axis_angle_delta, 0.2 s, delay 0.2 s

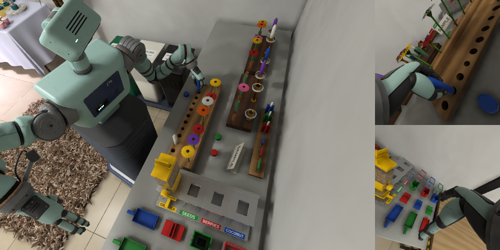R 429 -366 392, -2 5 -100, 100 -2 -2, 81, tips 13 -10 103, 18 89 104, 3 90 105. L 318 409 80, 0 0 -100, -99 13 0, 14, tips 13 -25 104, 18 -52 105, 3 -51 105. Base. Camera 746 -256 898, -35 42 -84, 84 54 -7

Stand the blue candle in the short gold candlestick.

right position: 0.0 0.0 0.0; rotation: 0.94 0.35 -0.02 0.1; thumb: 0.0 0.0 0.0; index: 0.0 0.0 0.0
left position: 0.7 -0.1 8.5; rotation: 0.27 -0.16 0.95 1.1; gripper: 0.0; thumb: 0.1 -1.4 -0.4; index: -0.1 0.9 -0.3; middle: 0.0 0.5 -0.1
base: 0.0 0.0 0.0
